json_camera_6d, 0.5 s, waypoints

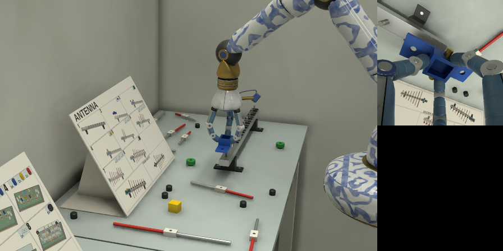R 110 34 1694, -1 95 32, -26 30 -92, 34, tips 0 -24 145, 23 12 146, -23 12 146. Base. Camera 713, 2 -94 -33
{"arm": {"position": [0.110, 0.034, 1.694], "rotation": [0.964, 0.094, -0.247, -0.264, 0.302, -0.916], "gripper": 0.034, "thumb": [0.000, -0.024, 0.145], "index": [0.023, 0.012, 0.146], "middle": [-0.023, 0.012, 0.146]}, "base": [0.000, 0.000, 0.000]}

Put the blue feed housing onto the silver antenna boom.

{"arm": {"position": [0.122, 0.012, 1.749], "rotation": [0.960, 0.100, -0.261, -0.280, 0.306, -0.910], "gripper": 0.019, "thumb": [0.000, 0.000, 0.132], "index": [-0.015, -0.006, 0.121], "middle": [0.015, -0.005, 0.120]}, "base": [0.000, 0.000, 0.000]}
